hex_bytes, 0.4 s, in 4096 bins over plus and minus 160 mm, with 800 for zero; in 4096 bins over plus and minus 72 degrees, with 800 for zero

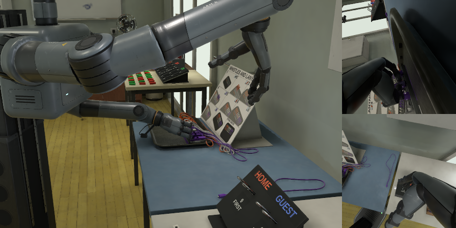R 146 172 825, -57 75 35, 79 61 0, 96, tips 17 -13 122, 29 106 123, 6 107 125, -18 107 121. L 77 524 1394, 79 44 43, -52 9 85, 0, tips 17 -33 108, 25 -54 109, 6 -44 68, -13 -42 60. Base. Camera 558, 0 30 95, 100 1 0

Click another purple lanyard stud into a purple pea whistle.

80080080080080080000080080080080080080080080080080080080081A80080D800800800FFF7EF8388168007CD817800800800800800800800800800
